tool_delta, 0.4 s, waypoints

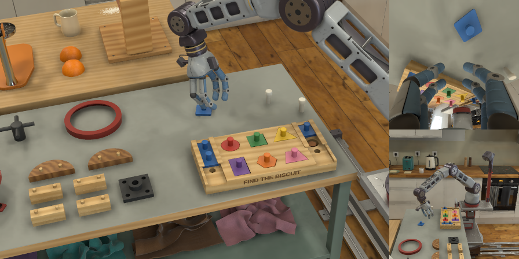R 6 1037 1432, 27 94 -23, 62 1 78, 35, tips 19 -25 147, 18 25 147, -18 25 147, -18 -25 147. Base. Camera 1126, -3 62 78, 100 5 0

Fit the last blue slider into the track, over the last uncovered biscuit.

R554531503499502500501t500500500i500500500m500500500r500500500 B500500500
